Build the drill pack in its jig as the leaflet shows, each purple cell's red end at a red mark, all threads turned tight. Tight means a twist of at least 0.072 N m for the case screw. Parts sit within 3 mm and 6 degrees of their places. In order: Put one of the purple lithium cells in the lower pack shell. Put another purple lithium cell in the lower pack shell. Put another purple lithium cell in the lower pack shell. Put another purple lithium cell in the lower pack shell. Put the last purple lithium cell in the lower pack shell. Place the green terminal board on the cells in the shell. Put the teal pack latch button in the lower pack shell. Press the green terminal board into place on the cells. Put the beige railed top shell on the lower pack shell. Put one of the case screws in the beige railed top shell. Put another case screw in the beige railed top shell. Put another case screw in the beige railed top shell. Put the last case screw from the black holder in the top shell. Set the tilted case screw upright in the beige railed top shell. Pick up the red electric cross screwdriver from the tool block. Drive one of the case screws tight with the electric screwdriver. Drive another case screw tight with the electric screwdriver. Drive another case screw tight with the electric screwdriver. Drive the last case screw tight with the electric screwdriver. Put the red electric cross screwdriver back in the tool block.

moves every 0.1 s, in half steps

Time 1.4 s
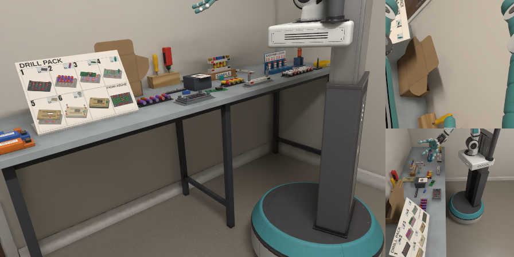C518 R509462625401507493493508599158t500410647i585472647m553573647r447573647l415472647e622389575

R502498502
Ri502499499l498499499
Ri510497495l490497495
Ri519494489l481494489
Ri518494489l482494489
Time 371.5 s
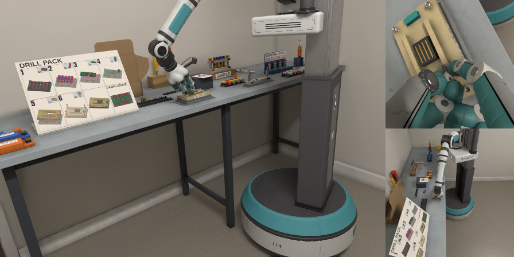C518 R494569593544582537437557448014t500511633i510496648m486482584r509493610l487496649e537446592

Rt500506494l505499498
Ri496501498l505500498
hold
R504494501
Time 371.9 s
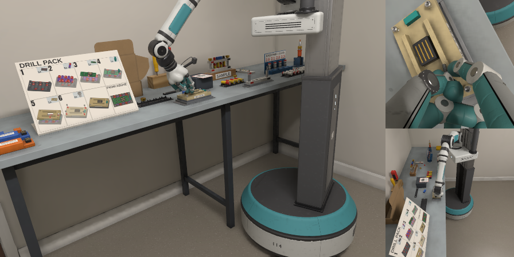C518 R494569593544582537437557448014t500511632i509497648m486482584r509493610l488495649e537446592

R504484501
R502474502501502504500
R497474505508514515500
R491480508516526524500
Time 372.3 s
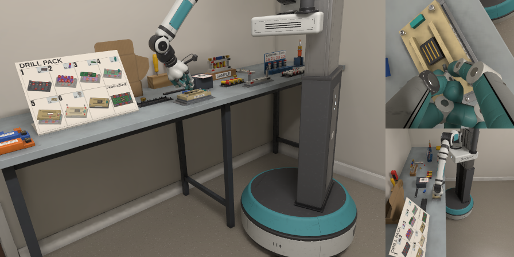C518 R494565594541584537429554455014t500511632i509497648m486482584r509493610l488495649e538442593

R491490508515532532500
R493496507514534534500
R495496507514536534500
R495498505515538532500
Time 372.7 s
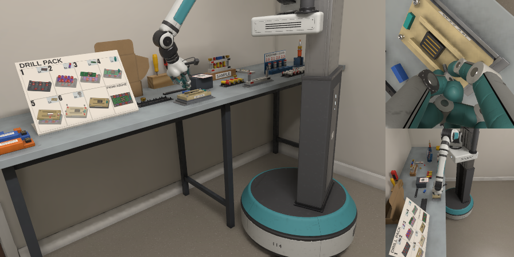C518 R491564595529588537409537482014t500511633i509497648m486482584r509493610l488495649e540435594

R496498503517540530500
R495498505518540525500
R495498505520540523500
R497498505522542521500
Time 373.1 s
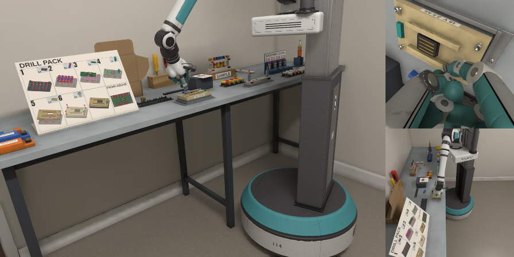C518 R489564596524588542403518516014t500511632i509497648m486482584r509493610l488495649e541434593

R497498505523542519500
R494500503524540521500
R494500503526540520500
R496498503526540520500
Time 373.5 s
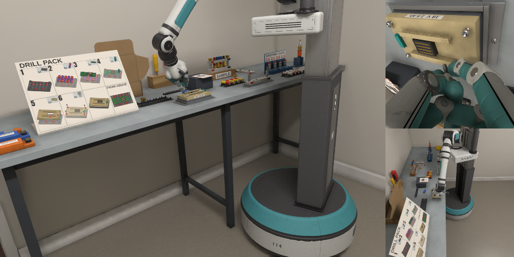C518 R488564597525583550412498548015t500511632i509497648m486482584r509493610l488495649e540438590

R497498505526538522500
R497498505526536524500
R497500505525536526500
R496500503525536526500
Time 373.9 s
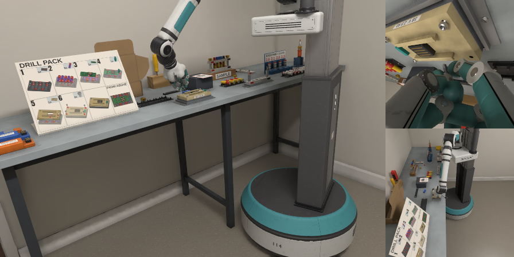C518 R486564598525578558432472567014t500511632i509497648m486482584r509493610l488495649e539443588

R494498503525536528500
R497498505523534531500
R497498505522532533500
R497500505520532535500
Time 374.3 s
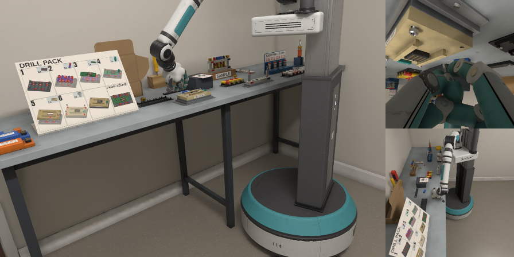C518 R485565599523573564461446575015t500511632i509497648m486482584r509493610l488495649e539447586

R495498505518532536500
R493498507516532536500
R491498508516532538500
R491500508514528536500
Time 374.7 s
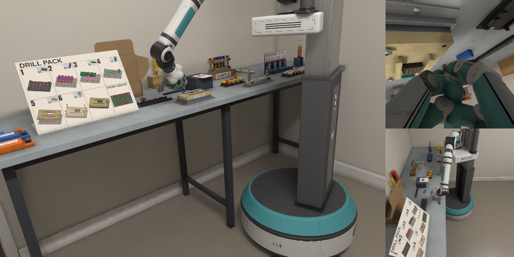C518 R482565600519571568497431573015t500511632i509497648m486482584r509493610l488495649e538449586

R497504505508516523500
R502506502503506508500
R504504499
hold
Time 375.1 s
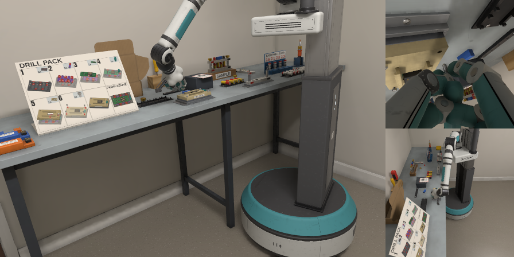C518 R482566600517570569505429571014t500511632i509497648m486482584r509493610l488495649e538450585

hold
hold
R502502502498500498500
R500506502497500496500
R500508502497500496500
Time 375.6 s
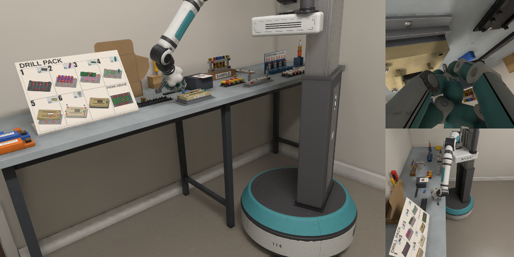C518 R481567600519571568504430572015t500511632i509497648m486482584r509493610l488495649e538451586

R502508502497500496500
R502508502
R502506502
R502502500
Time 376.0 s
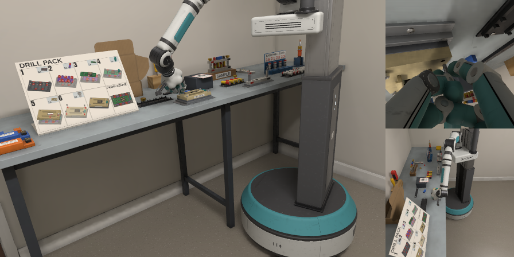C518 R481569601520571567502431572015t500511632i509497648m486482584r509493610l488495649e537453586

R502502500
hold
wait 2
R504498501
R505500503
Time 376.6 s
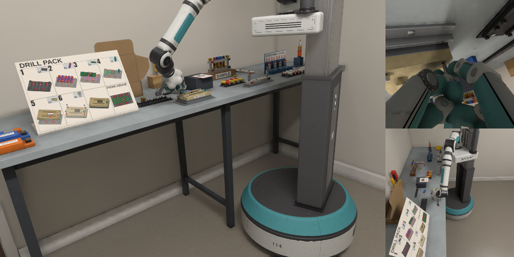C518 R481570601520571567503431572014t500511633i509497648m486482584r509493610l488495649e537454586

R504502501
hold
hold
R502498502
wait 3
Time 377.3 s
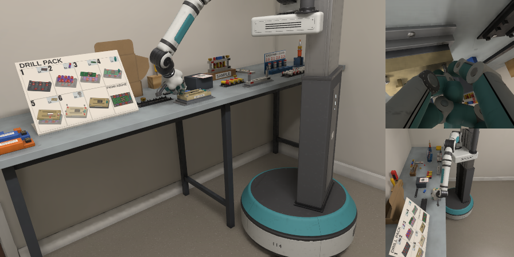C518 R482570601520571567503431572015t500511632i509497648m486482584r509493610l488495649e537454586

R502500500
hold
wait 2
R504498501
R504500501
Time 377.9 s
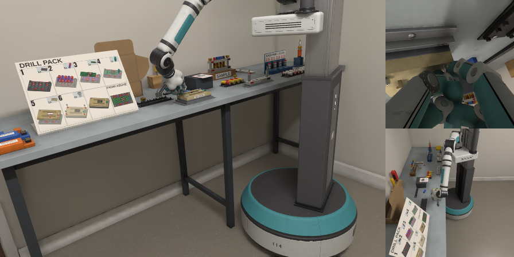C518 R482571601520571567503431572015t500511632i509497648m486482584r509493610l488495649e537454586

hold
Ri498500499l503500499
hold
hold
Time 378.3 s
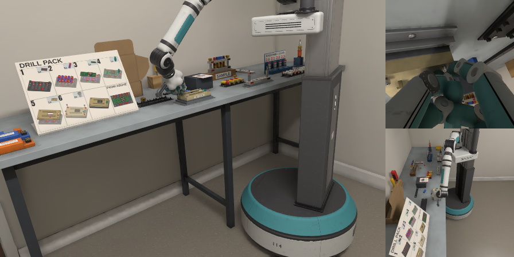C518 R482571601520571567503431572015t500512632i510497648m486482584r509493610l488496649e537454586

Ri502499500l498499500
Rt500505495
hold
Rl498499500
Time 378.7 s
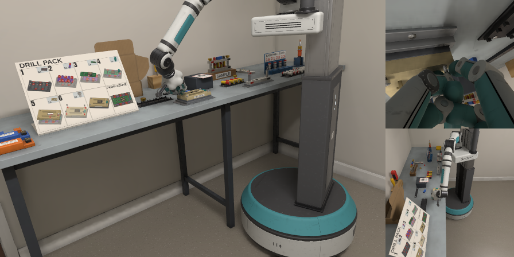C518 R482571601520571567503431572015t500511632i511497647m486482584r509493610l487495649e537455586

Rt500506494i502498500
hold
Rt500506493r500497496l497498501
hold
Rt500505496i502498501l496497502
Rt500505495
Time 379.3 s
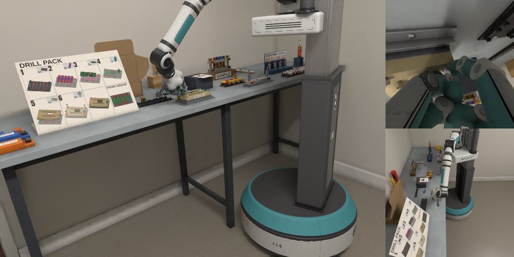C518 R482571601520571567503431572015t500512632i512496647m486482584r509493610l485495649e537454586

Ri502498501
Rt500505496i503498501
Rt500514482i506498502m502501509r501493488
R502496500i509497503l497497502
R502490500t500514481i511497504
R504474501t500514481i505499502l498497501
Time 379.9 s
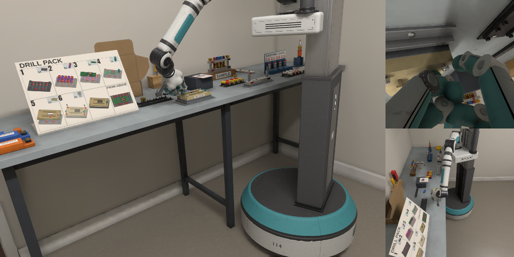C518 R481570601520571567502431572016t500513630i519494649m486481584r510492609l482493651e537454586

R505456503498500500500t500514480i498501499l500500499
R502450512491498506500t500514479i496501497r501493489l497501499
R501452520484494513500t500514478l496501499
R502460524480490515500t500514481l496500499
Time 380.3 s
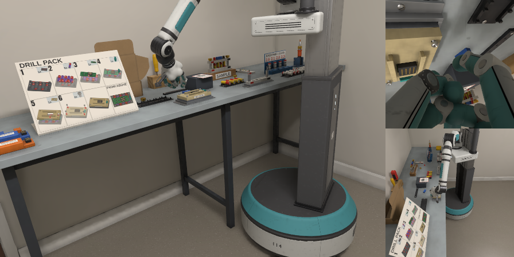C518 R481561603515576563504436577017t500513629i518495648m486481584r510492608l480493650e540440589

R502468526477490518500i500500499r501493489l498500498
R503468530477492518500l501501498
R503466530479494518500l502501498
R503478520485498510500t500514480
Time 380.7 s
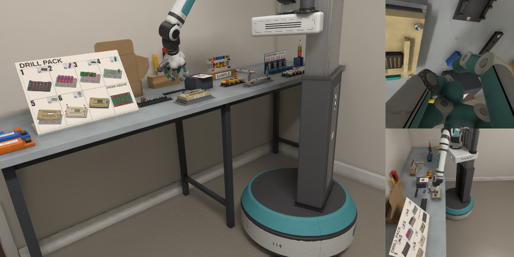C518 R481554609500587549506451587017t500512630i517495647m486481584r510492608l480493648e545423597

Rt500515479l501500499
Rt500515478
Rt500515478r501493489
Rt500514483m502502511r502494491l499500500
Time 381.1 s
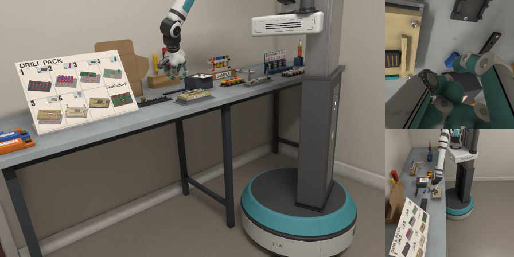C518 R481554609500588547506453588017t500512629i517495647m486481583r510491608l481494647e546421598

R502496502500500502500t500503495i510497503m503505520r498500505l490497503
Rt500471518i532489507m521529556r481524534l469490507
R502498500t500427523i554482504m547565568r455559543l448483503
Rt500411516i558481497m561583556r445572534l444482497
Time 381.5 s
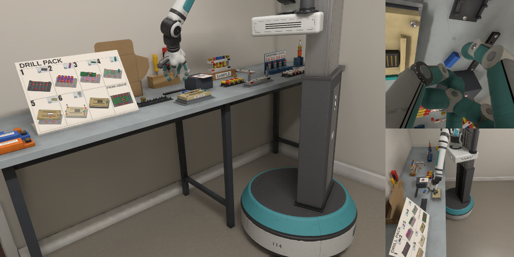C518 R481554610499588547507453588005t500486646i543486654m495495626r498511638l456486654e546421598

Rt500426501i543486493m556575521r453556510l459487493
Rt500458493m534546496r470537495
hold
hold
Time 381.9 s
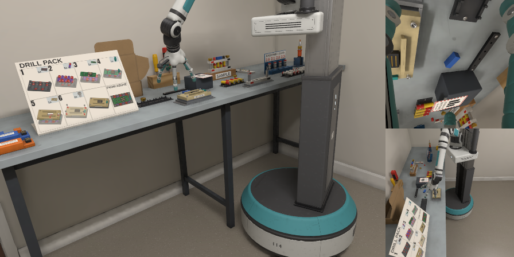C518 R481554609499588547507453588158t500411647i585472647m551570648r450570648l416473647e546421598

R502472522499500496500t500504500i499500500m501501499r499501499l501500500
R499444545497498494500t500510500i495502500m497496500r503496500l505501500
R499426559494496491500t500512500i492503500m495493500r505493500l508502500
R498420563494494487500t500511499i490503499m494491499r506491499l509503499
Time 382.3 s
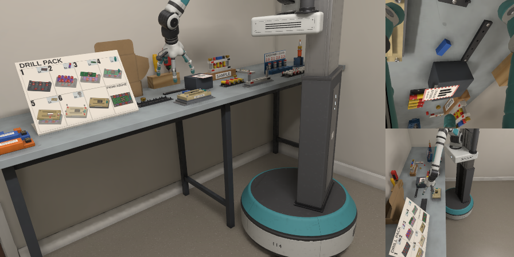C518 R480544618502589545503455589150t500419647i580474647m549568647r451568647l420474647e549415604

R496416565490490489500t500507499i490503499m494492499r506492499l510503499
R496416565485484494500t500505500i490503500m494492500r506492500l510504500
R499418569480478503500t500504500i490503500m494492500r506492500l510504500
R500424573478474512500t500504500i489503500m493491500r507491500l511504500
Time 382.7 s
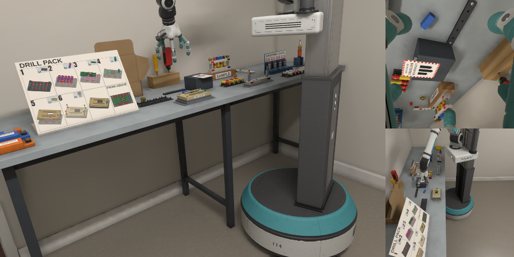C518 R478526632501594535490465593128t500427647i568478647m542558647r458558647l432478647e558403615

R500442585480472515500t500505500i489504500m493491500r507491500l511504500
R497462596485472519500t500507500i489504500m493491500r507491500l511503500
R496482602491472520500t500508500i489504500m493490500r507491500l511503500
R497494604495472521500t500508500i489504500m493490500r507490500l512504500
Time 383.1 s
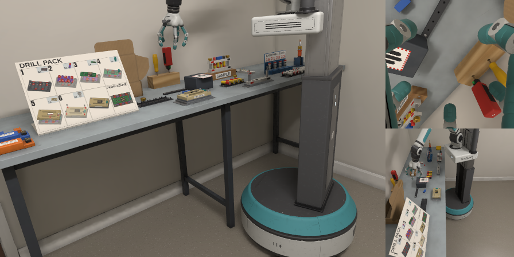C518 R476517652482596521474474593105t500435647i556482647m534548647r466547647l445482647e568396626

R497498604501474516500t500508500i489504500m493490500r507490500l511504500
R497498604503476508500t500508500i489503500m494491500r506491500l510503500
R493498605501478492500t500509500i495501500m497496500r503496500l505501500
R491498605496482478500t500510500i495501500m497496500r502496500l504501500
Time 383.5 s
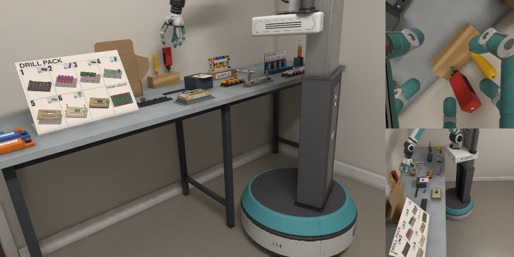C518 R474517675474595516458474587083t500445647i544486647m527537647r473538647l456486647e568398637

R492498599491484469500t500511500i498501500r501498500
R493498592485486468500t500504500i493503499m496494499r504494499l507503499
R495498594484488474500i499500500m500499500r501500500l501500500
R496498598485490482500t500502500
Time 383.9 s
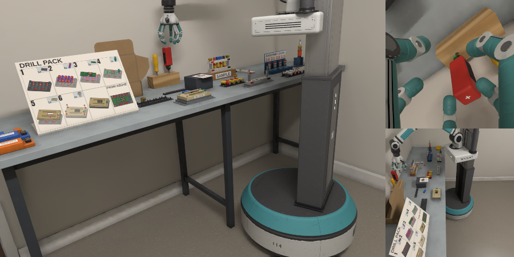C518 R471517696495600505445493583071t500453647i540487646m525534646r475534646l460487646e557412651

R497496571488494490500i502499500r499502500l498499500
R501498530
Rt500502500m500501500
R502496498
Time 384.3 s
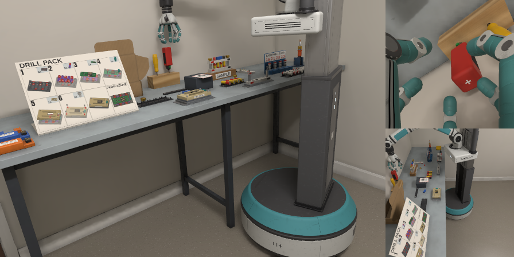C518 R471517706500600499442501582072t500455647i542486646m526535647r475536646l459486646e554421657

hold
hold
hold
R489508522507500505500t500498500i502500500m501502500r499501500l498500500
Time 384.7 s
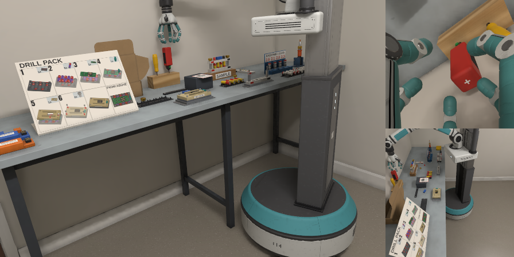C518 R471517706500600500442500582072t500456647i542486646m526535647r474536646l459486646e554421657

R476520540511500508500t500495500i505499500m503504500r497503500l495499500
R479528536509502507500i504499500
R487530522507502505500
R497530509
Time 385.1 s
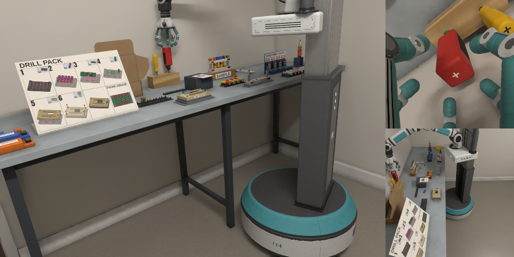C518 R465523713495600506443492582080t500452647i545485646m528539647r472538646l454485646e551427659

R502532502
R502542500
R502552500
R502554502
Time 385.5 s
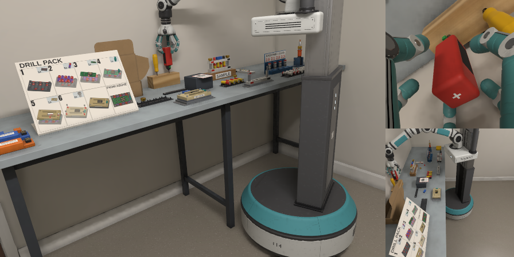C518 R465533713495600507443492582081t500451647i546485646m528539647r472539646l454485646e549431660

R504554501
R504548499
R504538499
R502518500
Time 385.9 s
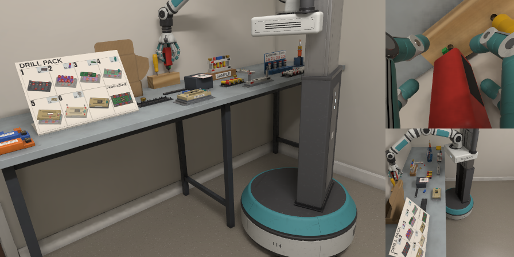C518 R465544713495600507443492582081t500451647i546485646m528539647r472539646l454485646e547437661

hold
hold
R504498499
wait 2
Rt500504500i497501500m498497500r502497500l503501500
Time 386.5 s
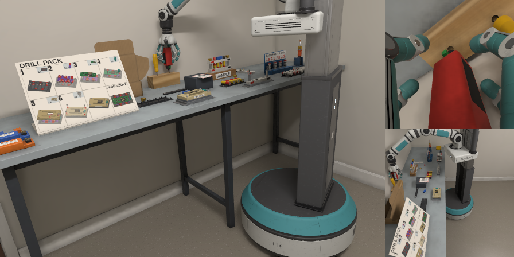C518 R465545713495600507443491582081t500451647i546485646m528539647r472539646l454485646e547437661

Rt500505500i495501500m497496500r503496500l504501500
Rt500506500m497496500l504501500
Rt500506500i496501500m497496500r503496500l504501500
Rt500506500i496502500m497496500r503496500l504501500
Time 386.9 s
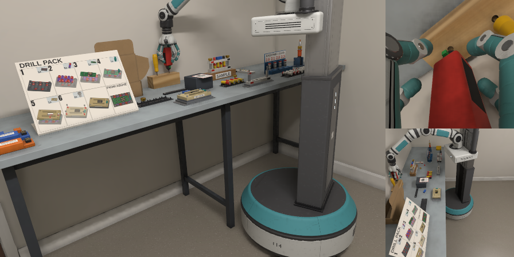C518 R465545713495600507443491582070t500458647i541486646m526535647r474535646l458486646e547437661

Rt500506500i496502500m497496500l504501500
Rt500506500i496502500m497496500r503496500l504501500
Rt500506500i496501500m500499500r500501500l504501500
Rt500506500i496501500m500501500r500501500l504501500
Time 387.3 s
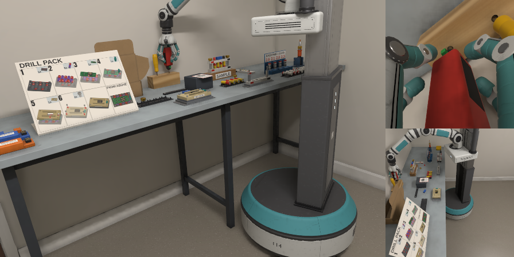C518 R465545713495600507443491582061t500465647i537488646m524532647r476532647l462487646e547437661

Rt500506500i496501500m500501500l504501500
Rt500506500i496501500l504502500
Rt500506500i496501500l504502500
Rt500506500i496501500l504502500
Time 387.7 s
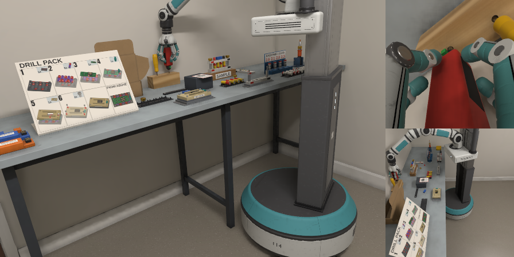C518 R465545713495600507443491582058t500472647i532489646m524533647r476533647l466489646e547437661

Rt500506500i496501500l504501500
Rt500506500i496501500l504501500
Rt500506500i496501500l504501500
Rt500506500i496502500l504501500
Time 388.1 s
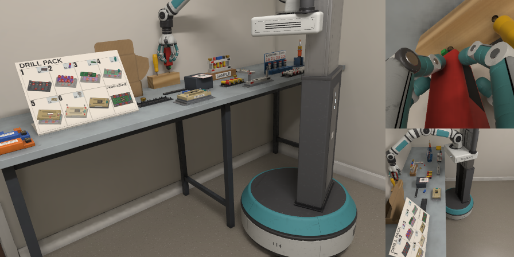C518 R465545713495600507443491582053t500479647i528491646m524533647r476533647l471491646e547437661

Rt500504500i496502500l504501500
Rt500506497i493502498m495493498r505493498l506502498
Rt500516490i478506488m485478490r515479490l522506488
Rt500525482i465510476m476467479r523467480l534510477
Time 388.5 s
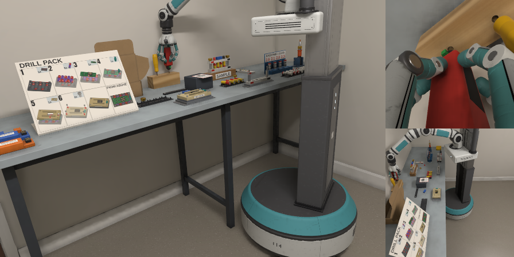C518 R465545713495600507443492582048t500482646i526492646m523532646r477532646l473492646e547437661

Rt500528479i462511471m475465475r525465476l538511472
Ri463511473m475466477l537511474
Rr525467477
Rt500527481
Ri463510474
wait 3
R504494501
hold
R504494499i463509474m475467477r526468477l536510475
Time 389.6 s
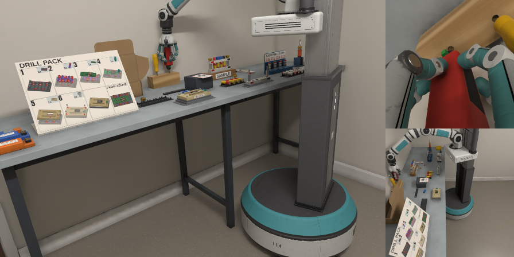C518 R465545713495600507443492582047t500483646i525493645m523531646r477531646l474493645e547437662

hold
hold
R502468502
R502440502
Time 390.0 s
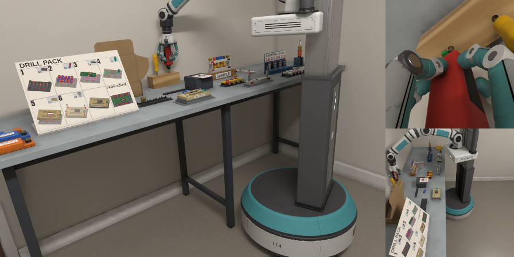C518 R465543713495600507443492582047t500483646i525493645m523531646r477531646l474493645e548436661

R504428499
R504430499m474468477l537509475
R504432499
R504438499
